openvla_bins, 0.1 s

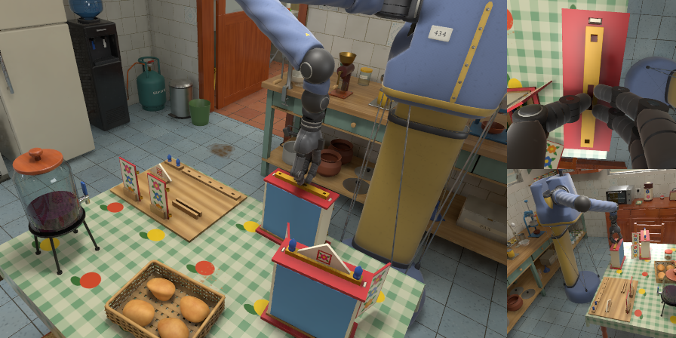R 156 29 1105, -6 85 53, 59 -40 70, 2, tips 0 -12 174, 15 12 176, -15 12 176. Base. Camera 880, 6 -84 -55

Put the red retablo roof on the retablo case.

128 128 128 128 128 128 1 128 125 130 128 130 129 128 130 129 128 128 128
